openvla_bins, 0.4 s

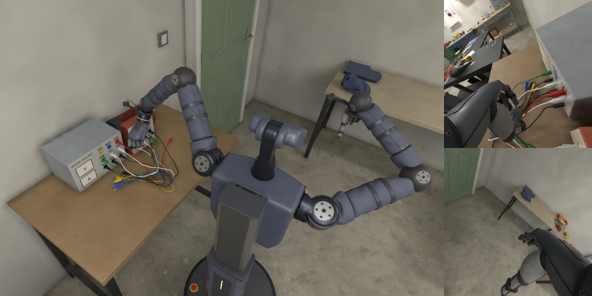R 521 -87 1189, -7 73 68, 49 -57 66, 96, tips 15 -12 123, 21 106 124, 4 106 125, -13 107 122, -28 104 102. L -430 -13 1364, -18 66 73, 28 -68 68, 6, tips 17 -32 106, 18 -62 108, 6 -44 74, -10 -40 66, -21 -39 59. Base. Camera 1107, 7 -73 -68

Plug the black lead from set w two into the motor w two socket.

128 128 128 128 128 128 255 128 128 128 128 128 128 128 128 128 128 128 128 128 128 128 112 159 108 124 108 128 16 128 128 128 128 128 128 128 128 128 128 128 128 128 128 128 128 128 128
